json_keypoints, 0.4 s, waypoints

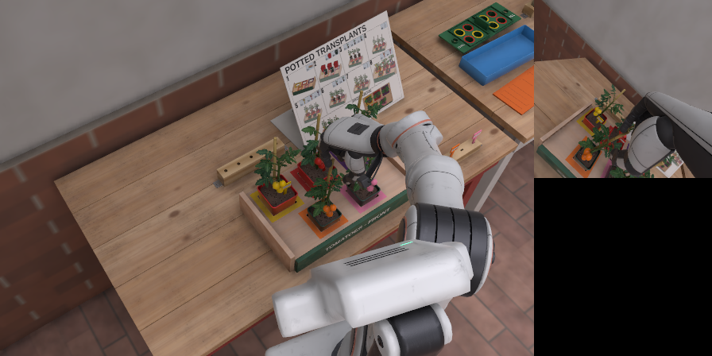R 493 -126 1079, 9 -3 -100, 93 37 7, 23, tips 21 35 177, 21 97 178, 9 61 105, -14 57 94, -31 55 85. Base. Camera -153 314 2119, 54 -22 -82, -37 -93 0
{"arm": {"points": [481.8, -123.1, 1198.2, 472.8, -134.4, 1077.2, 512.3, -118.6, 1080.3], "thumb": [21.5, 35.5, 176.8], "index": [21.4, 97.4, 178.2], "middle": [8.9, 61.4, 105.0], "ring": [-13.9, 57.4, 93.7], "little": [-30.6, 55.4, 84.9]}, "base": [0.0, 0.0, 0.000]}

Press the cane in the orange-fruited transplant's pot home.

{"arm": {"points": [481.4, -122.5, 1212.0, 472.5, -133.9, 1091.0, 511.9, -118.1, 1094.1], "thumb": [22.0, 35.3, 177.0], "index": [20.8, 96.4, 177.9], "middle": [9.2, 62.2, 105.6], "ring": [-14.0, 57.6, 93.2], "little": [-30.3, 55.4, 84.9]}}
